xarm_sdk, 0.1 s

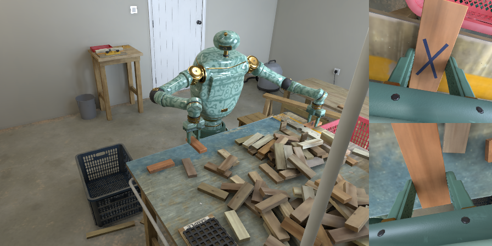R 472 -457 121, 0 0 -100, 0 -100 0, 46. L 566 452 22, 0 0 -100, 100 1 0, 46. Base. Camera 1551 -1138 935, -76 44 -48, 50 87 0
right.set_servo_cartesian([471.6, -457.1, 121.2, 179.8, -0.1, -0.1])
right.set_gripper_position(357)
left.set_servo_cartesian([566.1, 451.7, 21.7, -179.8, 0.1, 90.4])
left.set_gripper_position(357)
base.move(0.0, 0.0, 0.0)

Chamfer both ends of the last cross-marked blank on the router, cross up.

right.set_servo_cartesian([472.4, -456.9, 121.0, 179.8, 0.0, -0.1])
right.set_gripper_position(280)
left.set_servo_cartesian([573.0, 449.1, 18.2, -180.1, 0.5, 90.7])
left.set_gripper_position(280)
base.move(0.0, 0.1, 0.0)
